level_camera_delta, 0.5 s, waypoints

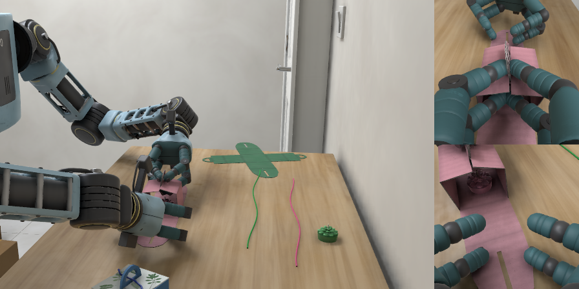R -92 369 797, 32 50 80, 93 0 -37, 33, tips 19 -25 109, 19 25 110, -19 24 109, -19 -25 109. L -97 338 909, -6 41 -91, -100 0 6, 0, tips 19 8 131, 19 -4 130, -19 -6 130, -19 4 130. Base. Camera 1237, 0 27 96, 100 -1 0

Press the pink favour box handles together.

R491496451500500500484t500507500i500492499m500493499r500508500 L501495501497500500500t500493497i500512494m500510495r500490495 B500500500
